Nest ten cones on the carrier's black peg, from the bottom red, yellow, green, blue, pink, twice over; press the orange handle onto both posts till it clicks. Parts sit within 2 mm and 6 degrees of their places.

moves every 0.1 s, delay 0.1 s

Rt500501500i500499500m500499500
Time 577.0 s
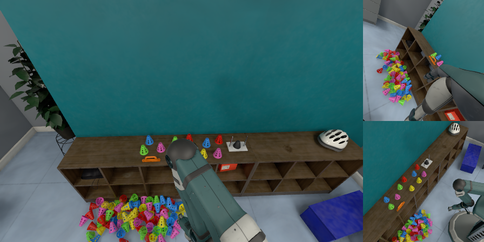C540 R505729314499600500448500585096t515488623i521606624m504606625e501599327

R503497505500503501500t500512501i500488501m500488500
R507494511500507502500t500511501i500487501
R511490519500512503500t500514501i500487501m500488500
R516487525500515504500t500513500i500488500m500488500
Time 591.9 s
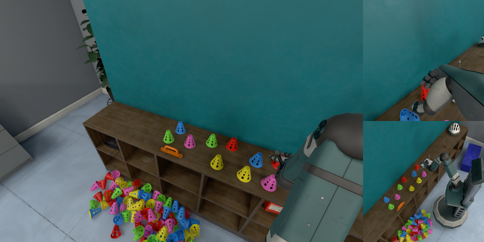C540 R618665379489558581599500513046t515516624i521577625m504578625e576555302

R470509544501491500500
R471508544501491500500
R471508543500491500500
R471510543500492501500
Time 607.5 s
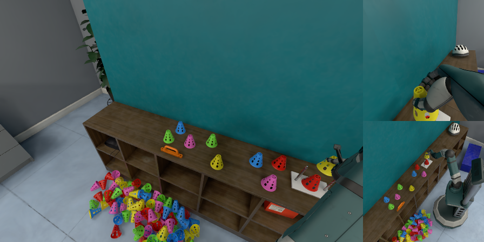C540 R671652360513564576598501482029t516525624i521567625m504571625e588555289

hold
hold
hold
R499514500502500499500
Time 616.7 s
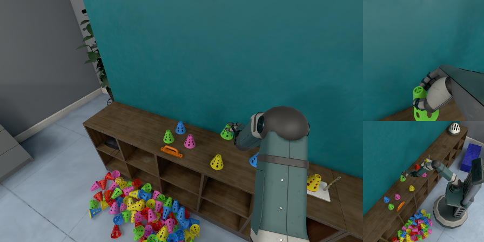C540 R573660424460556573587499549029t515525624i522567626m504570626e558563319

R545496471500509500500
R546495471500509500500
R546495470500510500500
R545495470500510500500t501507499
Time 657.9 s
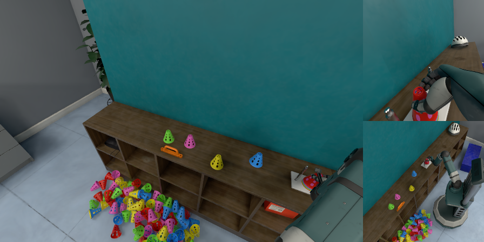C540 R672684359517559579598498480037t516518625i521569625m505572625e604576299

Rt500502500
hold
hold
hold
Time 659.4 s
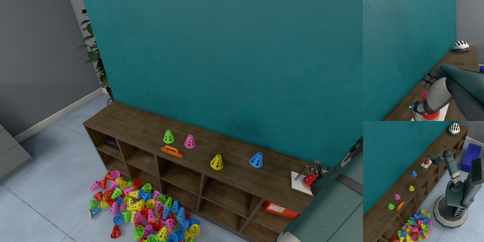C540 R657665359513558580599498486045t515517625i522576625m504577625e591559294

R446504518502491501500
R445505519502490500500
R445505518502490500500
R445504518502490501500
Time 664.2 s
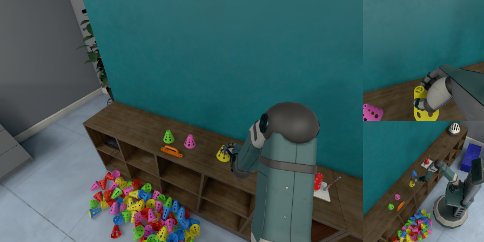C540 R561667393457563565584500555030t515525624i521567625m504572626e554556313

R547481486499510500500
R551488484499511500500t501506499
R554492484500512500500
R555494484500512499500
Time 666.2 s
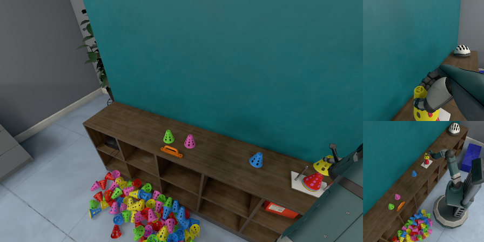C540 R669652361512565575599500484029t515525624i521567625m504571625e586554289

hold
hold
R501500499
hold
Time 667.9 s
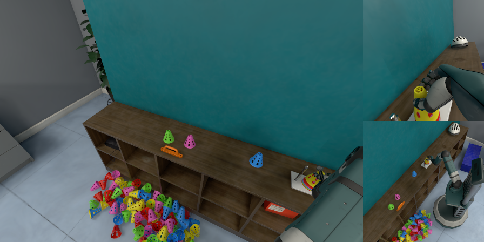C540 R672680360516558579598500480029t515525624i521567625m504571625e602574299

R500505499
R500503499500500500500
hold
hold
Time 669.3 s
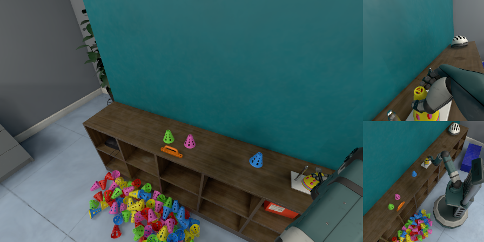C540 R672683359517558579598499480040t516519625i521573625m504576626e603575299

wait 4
R499486498
R497471495
R488461497
R476461502501498500500t500497500i500503500m501503500
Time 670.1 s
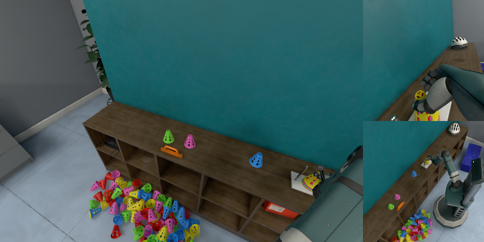C540 R671676358517558579598499480040t515519625i521574625m504575626e600571297

R463474511501495500500
R454489520501492500500
R450499524502491500500
R449502525502491500500
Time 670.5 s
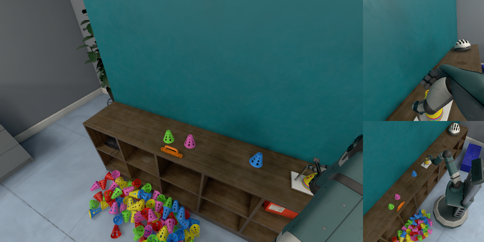C540 R657665362511557581599499486045t515517625i521577625m504577626e590560296

R449502525502490500500
R448502526502490500500
R448502526502489500500
R448502526502489500500
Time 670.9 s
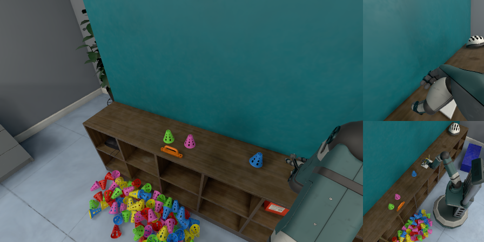C540 R635666373500555584600499500046t515517625i521577625m505578626e583559301

R448503525502489500500
R448503526502489501500
R448503525502489501500
R448502525502489501500
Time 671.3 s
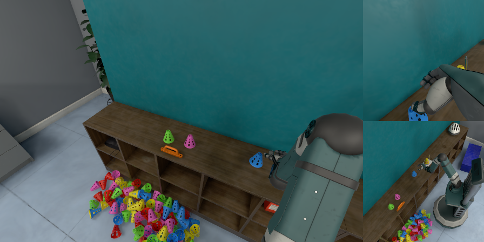C540 R613667383487553584599499516046t515517625i521577625m505578626e576559307

R448502525502489501500
R448502525502489501500
R448502525502489501500
R448502525502489501500
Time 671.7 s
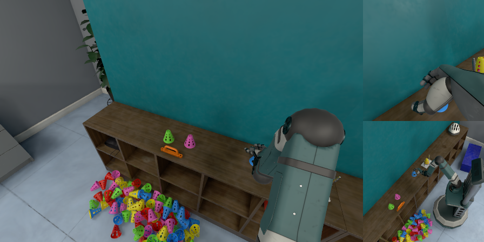C540 R593668392474550583595499530046t515517625i521577625m505578626e567561314

R449502525502489501500
R448503525501489501500
R448502525501489501500
R448502524502490501500
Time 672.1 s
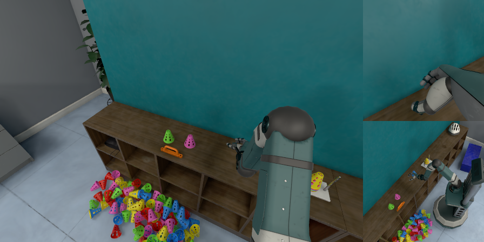C540 R571668403461548579589499545046t515517625i521577625m505578626e558564319

R449502524502490501500
R449502525501490501500
R448502524501491501500
R449502524502491502500
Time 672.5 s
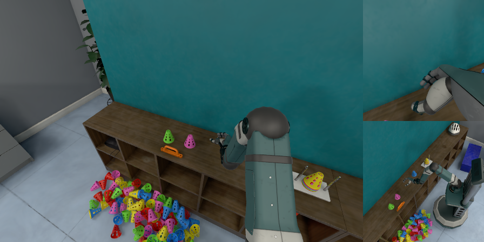C540 R546670415448546572581500559046t515517625i521577625m505578626e549568324

R449502524502492502500
R449502524501492501500
R449502524501492501500
R449503524501492501500
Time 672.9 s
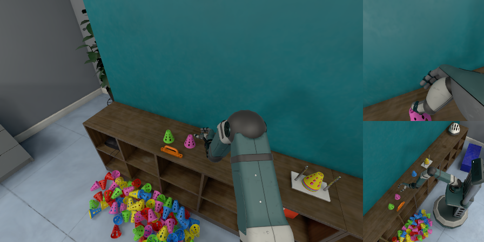C540 R524670425438543565572500569046t515517625i521577625m505578626e540573328

R450504524501493501500
R451506524501493501500
R452511523501494501500
R455515521501494501500
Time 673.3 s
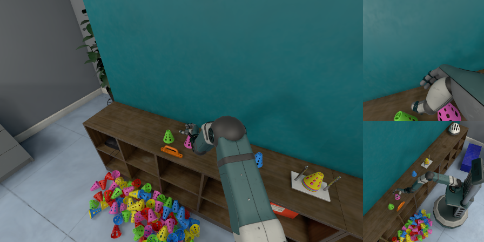C540 R502672436430541559564500577046t515517625i521577625m505578626e530582332

R465515516500496501500
R476513511500497500500
R489507506
R497502502
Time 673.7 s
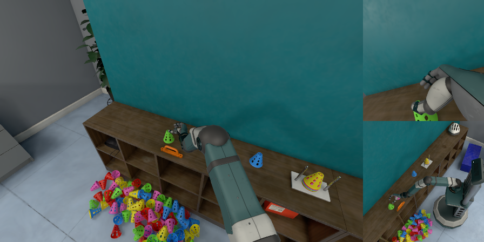C540 R486678443426540554559500581046t515517625i521577625m505578626e524593335

hold
hold
hold
R495510504500500501500
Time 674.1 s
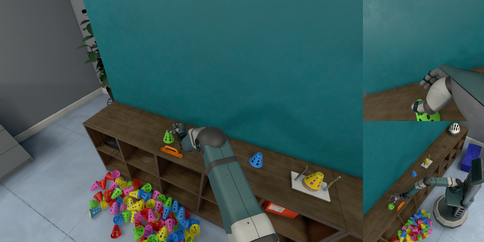C540 R485679443426540553558500581046t515517625i521577625m505578626e523594336

R489519508500499501500
R489522508
R493520506t500507500i500495500m500494500
R496518503
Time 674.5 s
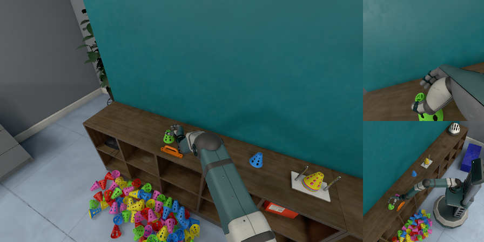C540 R481686446425540552557501582046t515517625i521577625m505577626e522602337

R498517502500500500500i500495500m500494499
R500510501t500506499i500495500m500494499
Rt500501500i500495500m499499500
Ri500495500
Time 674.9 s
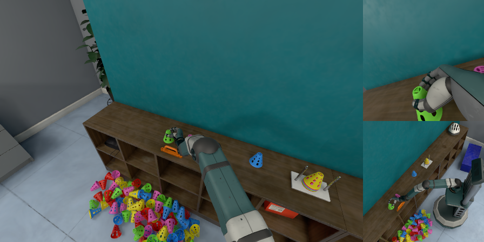C540 R480692447424539552557500582034t516523625i521570625m505572625e521608339

Ri500495500
Rt499503499i499500500
R500501500500500499500t500507498i499498499m500497499
R500500500498499495500t500510498i500497499m500496499
R500499500495498492500i500496499
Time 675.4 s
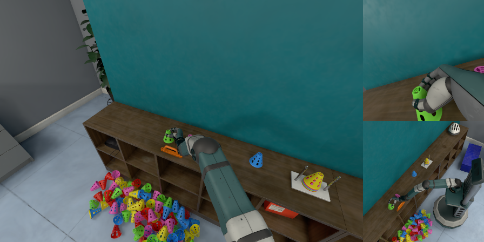C540 R480692447425541552557500582032t516523624i521568625m504572626e521609339

R500498501493497490500t499508499
R499498501493496490500
R499499501494496490500
R499499501494496491500
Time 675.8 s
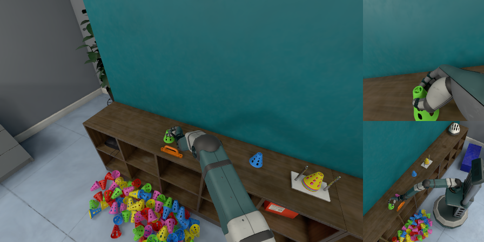C540 R480692447429555544553500585030t516524624i521567625m504571626e521604338

R500499501496498494500
R500500500
hold
R500501500500500500500
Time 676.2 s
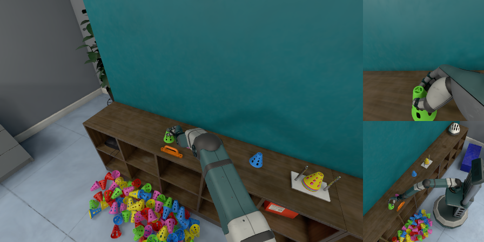C540 R480692447432562539550500586030t516525624i521567625m504571626e521603338

R500498500
R500487500
R500473500t499507499i500495499m501496499
R502459499
R506452497
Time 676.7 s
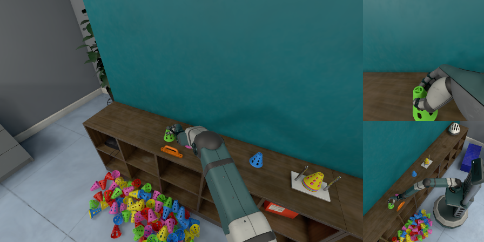C540 R480686447432562539550500586029t515525624i521567625m504571626e521598336

R516452493500502500500
R527458488500503500500
R536470483499504500500
R543482479499505500500
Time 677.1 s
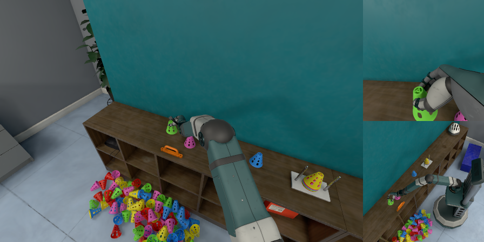C540 R487666444433562542553500585029t515525625i521566625m505570625e526581331

R547491478500506500500
R548495478500507500500
R548497478499507499500
R549497478499507499500
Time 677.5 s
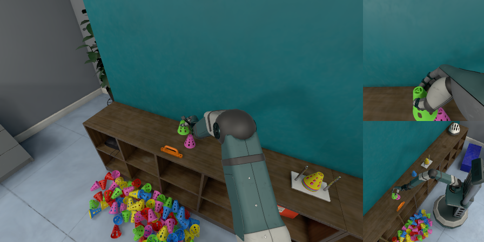C540 R507661435438562547560500580029t515525625i521566625m505570625e534568324

R549497478500508500500
R549498477500508500500
R550498477499508499500
R550497478499508499500t501507498
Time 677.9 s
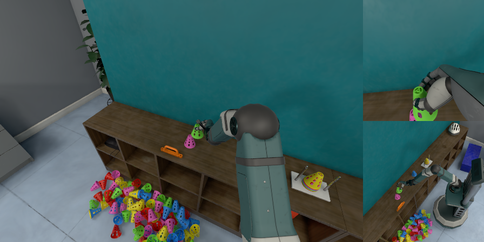C540 R525660426443562553568500573029t515525625i521566625m505570625e541561319

R550497478500509500500
R550498478500509500500
R550498478499509500500
R550497477499510500500
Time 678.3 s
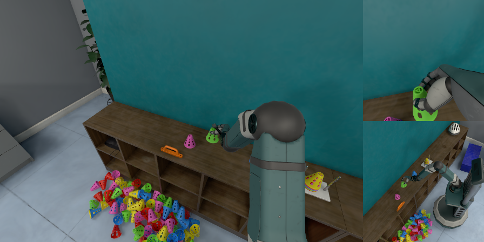C540 R546658416450563560577500564029t515525624i521566625m505570625e549556313

R550497477500510500500
R550497477500510499500
R550497478499510499500
R550497478499510500500
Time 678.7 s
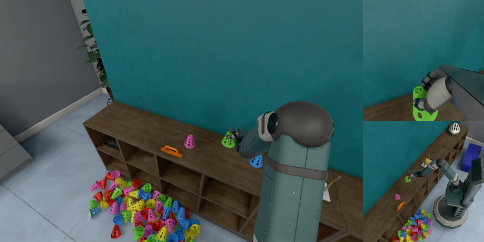C540 R570657406460563567586500551029t515525624i521566625m505570625e556552307

R550497477500510500500
R550497477500510499500
R550497477499511500500
R550497477499511500500
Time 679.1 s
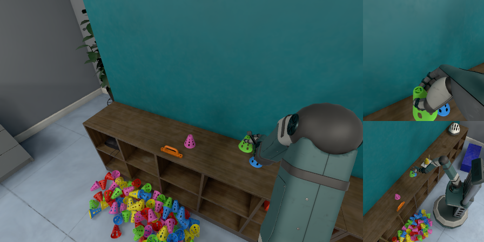C540 R588656397470564571592500539029t515525624i521566625m505570625e562550302

R550497477500511499500
R550497477500511499500
R550497477499511500500
R550496477499510500500t502507499m499497499
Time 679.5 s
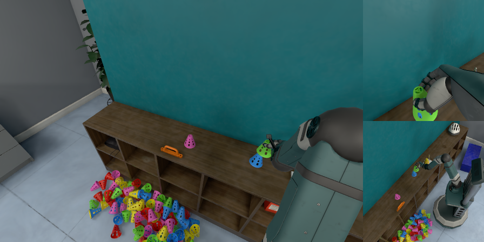C540 R612654386483564575597500522029t515525624i521566625m505570625e569549297

R550496476500510499500
R550497476500510499500
R550497477500510500500
R550497477500510500500
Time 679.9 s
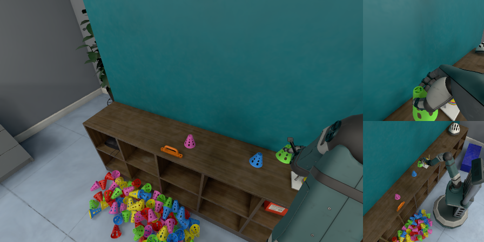C540 R633653377494564576600500508028t517525624i521566625m503570625e575550294

R550499476499510500500
R550500476499509500500
R549500476500509500500
R546500477500509499500t499507498m501498499
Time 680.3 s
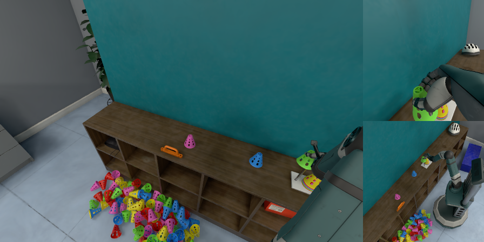C540 R654652367505565576600500493028t517525624i521566625m503570625e582552291

R537500481500507499500
R527500486500505500500
R515500492
hold
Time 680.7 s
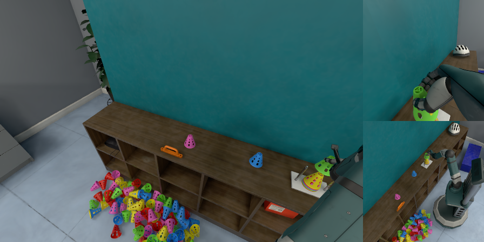C540 R669652360512565575599500484029t516525624i521566625m504570625e588554289

R502500498
hold
hold
hold
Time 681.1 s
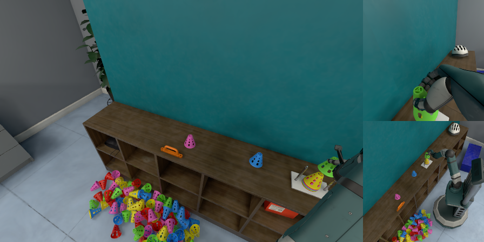C540 R672652359513565575598500482029t516525624i521566625m504570625e588555289

R499512500503501499500
R498526500505502499500
R498537500505502500500
R498542500505502500500
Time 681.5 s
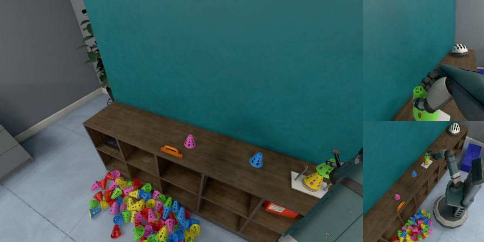C540 R672657359515562577598500481029t516525624i521566625m504570625e591558291

R499540500
R500535500
R500526499
R500519499
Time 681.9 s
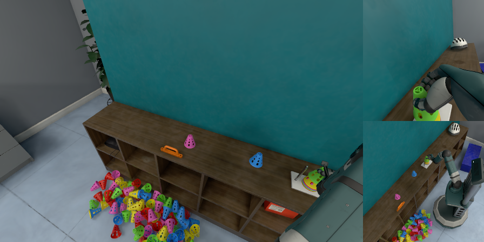C540 R671674359516559579598501479029t516525624i521566625m504570625e599569297

R500512499
R500508500
R500506500
R500505500
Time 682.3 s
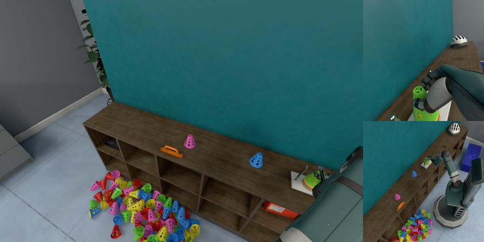C540 R671680359516559579598501479029t516525624i521566625m504570625e602573298

hold
hold
hold
Rt500506499i500496499
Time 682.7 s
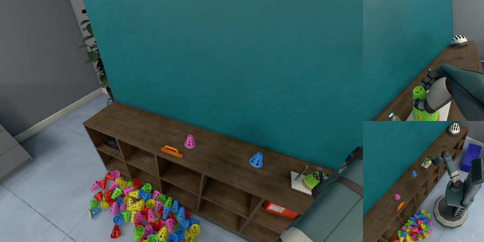C540 R671681359516559579598501479030t516524624i521567625m504571625e602574299

Rt500502500i500499500m500499500
Rt500499500i500501500m500501500
Rt500497500i500503500m500503500
Rt500497500i500504500m500504500
hold
Ri500504500m500501500
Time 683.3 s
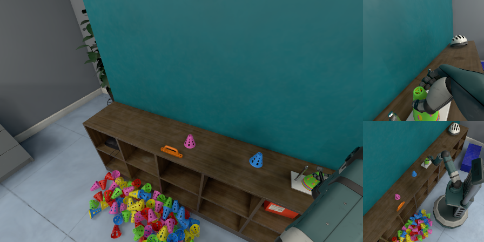C540 R671681359516559579598501479037t515520624i522571625m504574625e602574299

hold
hold
hold
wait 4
R499487497
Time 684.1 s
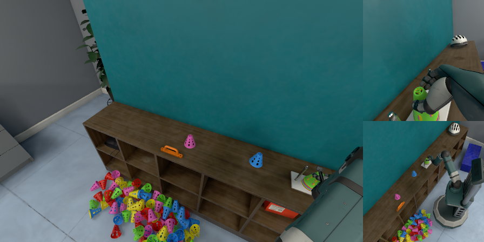C540 R671681359516559579598501479040t515520624i522574625m504575625e602574299

R497474495
R489465499501499500500
R479465505500497500500t500497500i499503500m500503500
R468478515500494500500
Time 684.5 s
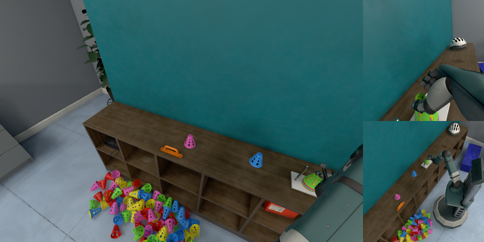C540 R670674358516558579598501479040t515520624i522574625m504575625e598567296

R460494525500492500500t500497500
R458504530500491500500
R457506530500490500500
R456507530501490500500
